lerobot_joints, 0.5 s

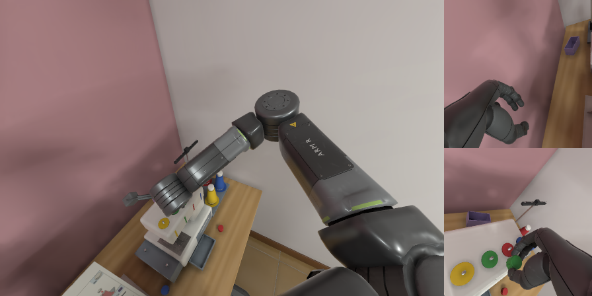R joints 100 10 -112 116 -123 86 -57, 387 11 299, 0 -1 -100, 98 -19 0, 20, tips 15 28 125, 24 64 126, 6 62 126, -10 43 56, -22 42 51. L joints 85 125 -84 126 92 -53 2, 249 503 382, 0 0 -100, -100 0 0, 28, tips 16 -25 124, 24 -68 125, 7 -68 125, -10 -40 66, -21 -39 59. Torso joints 398. Base. Camera 70 -25 781, 72 -26 -64, -33 -94 0
{"right_j1.pos": 100.1, "right_j2.pos": 10.0, "right_j3.pos": -111.9, "right_j4.pos": 116.3, "right_j5.pos": -122.7, "right_j6.pos": 86.4, "right_j7.pos": -57.2, "right_grip.pos": 21, "right_thumb_x.pos": 15.0, "right_thumb_y.pos": 28.0, "right_thumb_z.pos": 124.7, "right_index_x.pos": 23.8, "right_index_y.pos": 63.9, "right_index_z.pos": 125.6, "right_middle_x.pos": 5.8, "right_middle_y.pos": 62.5, "right_middle_z.pos": 125.6, "right_ring_x.pos": -10.2, "right_ring_y.pos": 42.8, "right_ring_z.pos": 55.8, "right_little_x.pos": -21.9, "right_little_y.pos": 41.8, "right_little_z.pos": 51.0, "left_j1.pos": 85.0, "left_j2.pos": 124.6, "left_j3.pos": -83.7, "left_j4.pos": 126.1, "left_j5.pos": 92.1, "left_j6.pos": -52.9, "left_j7.pos": 2.4, "left_grip.pos": 29, "left_thumb_x.pos": 15.5, "left_thumb_y.pos": -25.2, "left_thumb_z.pos": 124.0, "left_index_x.pos": 24.0, "left_index_y.pos": -67.7, "left_index_z.pos": 125.1, "left_middle_x.pos": 6.7, "left_middle_y.pos": -68.1, "left_middle_z.pos": 125.2, "left_ring_x.pos": -9.7, "left_ring_y.pos": -40.3, "left_ring_z.pos": 66.1, "left_little_x.pos": -21.1, "left_little_y.pos": -39.2, "left_little_z.pos": 59.4, "t1.pos": 398.5, "forward.pos": 0.0, "left.pos": 0.0, "turn_left.pos": 0.0}

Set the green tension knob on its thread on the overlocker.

{"right_j1.pos": 98.9, "right_j2.pos": 6.1, "right_j3.pos": -112.1, "right_j4.pos": 111.6, "right_j5.pos": -125.4, "right_j6.pos": 80.1, "right_j7.pos": -65.3, "right_grip.pos": 5, "right_thumb_x.pos": 15.2, "right_thumb_y.pos": 40.4, "right_thumb_z.pos": 121.7, "right_index_x.pos": 22.9, "right_index_y.pos": 58.6, "right_index_z.pos": 123.9, "right_middle_x.pos": 5.8, "right_middle_y.pos": 55.6, "right_middle_z.pos": 122.8, "right_ring_x.pos": -10.7, "right_ring_y.pos": 42.4, "right_ring_z.pos": 56.1, "right_little_x.pos": -21.2, "right_little_y.pos": 41.0, "right_little_z.pos": 51.8, "left_j1.pos": 85.0, "left_j2.pos": 124.5, "left_j3.pos": -83.6, "left_j4.pos": 126.2, "left_j5.pos": 92.0, "left_j6.pos": -53.0, "left_j7.pos": 2.6, "left_grip.pos": 29, "left_thumb_x.pos": 15.7, "left_thumb_y.pos": -25.0, "left_thumb_z.pos": 124.1, "left_index_x.pos": 23.9, "left_index_y.pos": -67.2, "left_index_z.pos": 125.0, "left_middle_x.pos": 6.7, "left_middle_y.pos": -67.6, "left_middle_z.pos": 124.7, "left_ring_x.pos": -9.8, "left_ring_y.pos": -40.5, "left_ring_z.pos": 65.5, "left_little_x.pos": -20.8, "left_little_y.pos": -39.2, "left_little_z.pos": 59.4, "t1.pos": 398.5, "forward.pos": -0.1, "left.pos": 0.0, "turn_left.pos": 0.0}
